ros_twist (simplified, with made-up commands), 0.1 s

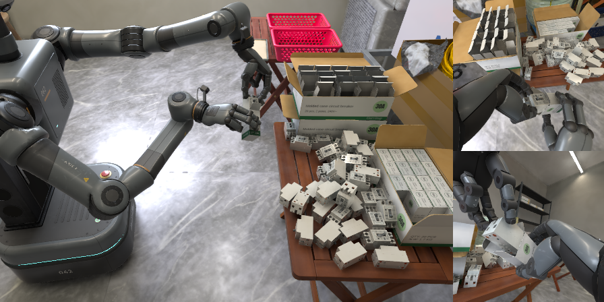R 690 -163 650, 80 -22 -56, 31 -65 69, 49, tips 18 10 124, 26 75 125, 6 77 125, -14 43 56. L 708 -93 710, -31 -43 -85, -92 -8 38, 26, tips 17 -27 124, 26 -70 124, 6 -71 124, -14 -43 57. Camera 508 -893 1216, 11 74 -66, 99 -15 0

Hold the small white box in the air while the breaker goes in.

right_twist: {linear: {x: 0.000, y: -0.001, z: 0.000}, angular: {x: 0.00, y: 0.00, z: 0.00}}
right_gripper: {position: 0.035}
right_thumb: {thumb_x: 0.000, thumb_y: 0.000, thumb_z: 0.000}
right_index: {index_x: 0.000, index_y: 0.000, index_z: 0.000}
right_middle: {middle_x: 0.000, middle_y: 0.000, middle_z: 0.000}
right_ring: {ring_x: 0.000, ring_y: 0.000, ring_z: 0.000}
left_twist: {linear: {x: 0.000, y: -0.008, z: -0.021}, angular: {x: 0.21, y: 0.04, z: -0.03}}
left_gripper: {position: 0.011}
left_thumb: {thumb_x: 0.000, thumb_y: 0.000, thumb_z: 0.000}
left_index: {index_x: 0.000, index_y: 0.000, index_z: 0.000}
left_middle: {middle_x: 0.000, middle_y: 0.000, middle_z: 0.000}
left_ring: {ring_x: 0.000, ring_y: 0.000, ring_z: 0.000}
